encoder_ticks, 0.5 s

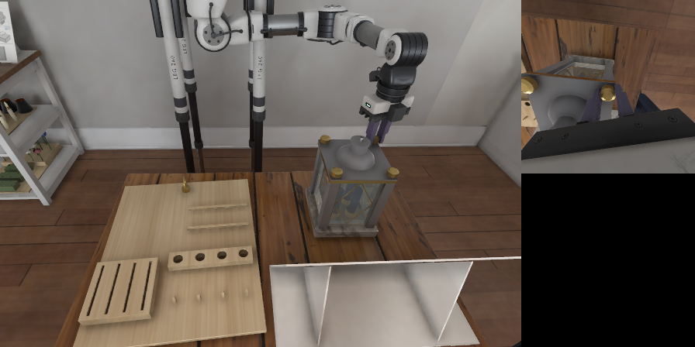R joints -96 93 84 92 87 96 166, 596 419 223, 1 0 -100, -30 95 0, 25. Torso joints 665. Base. Camera 1183 65 646, -74 8 -67, 8 100 3
959,3102,2999,3094,3042,3138,3939,25,665,0,0,2048

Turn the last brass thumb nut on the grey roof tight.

957,3104,3001,3097,3041,3138,3864,40,665,0,0,2048
